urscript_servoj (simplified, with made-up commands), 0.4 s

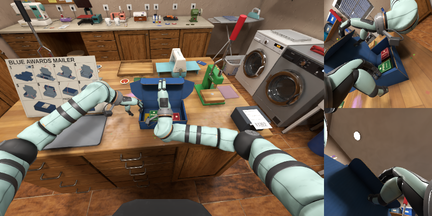R joints 58 22 -74 88 -35 -99 134, 576 2 191, 99 0 -10, 10 1 99, 36, tips 13 18 105, 17 68 103, 3 67 106. L joints 48 46 -37 94 100 -72 -5, 521 131 76, 5 -10 -99, -43 90 -11, 29, tips 13 -19 105, 18 -61 104, 3 -60 105. Torso joints 291. Base. Head 0 42. Camera 115 2 540, 69 0 -73, 0 -100 0
right: servoj([1.0183, 0.3827, -1.2962, 1.5297, -0.6176, -1.7258, 2.3441])
right: rq_move(140)
right: set_thumb([0.013, 0.018, 0.105])
right: set_index([0.017, 0.068, 0.103])
right: set_middle([0.003, 0.067, 0.106])
left: servoj([0.8362, 0.8072, -0.6463, 1.6417, 1.7380, -1.2544, -0.0840])
left: rq_move(162)
left: set_thumb([0.013, -0.019, 0.105])
left: set_index([0.018, -0.061, 0.104])
left: set_middle([0.003, -0.060, 0.105])
set_torso([0.291])
set_base([0.000, 0.000, 0.0000])
set_head([0.0014, 0.7364])

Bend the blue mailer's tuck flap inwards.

right: servoj([1.0427, 0.4257, -1.2773, 1.6684, -0.5515, -1.7627, 2.2574])
right: rq_move(160)
right: set_index([0.018, 0.060, 0.105])
right: set_middle([0.003, 0.062, 0.105])
left: servoj([0.8424, 0.8099, -0.6529, 1.6440, 1.7334, -1.2603, -0.0644])
left: rq_move(155)
left: set_thumb([0.013, -0.018, 0.105])
left: set_index([0.018, -0.065, 0.107])
left: set_middle([0.003, -0.060, 0.106])
set_base([0.000, 0.000, -0.0001])
set_head([0.0016, 0.7394])
